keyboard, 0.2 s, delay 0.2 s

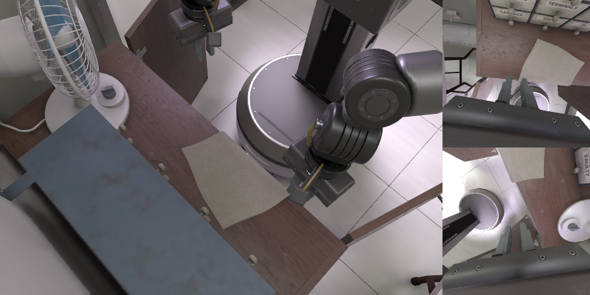R -46 650 511, 0 100 0, -86 0 -51, 18. L 134 690 214, -17 98 -11, -62 -2 79, 19. Camera 1642, -1 91 41, 100 2 0

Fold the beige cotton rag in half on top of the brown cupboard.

R> a3 f10 s10 k2 e7 L> a17 f11 k2 e2 j2
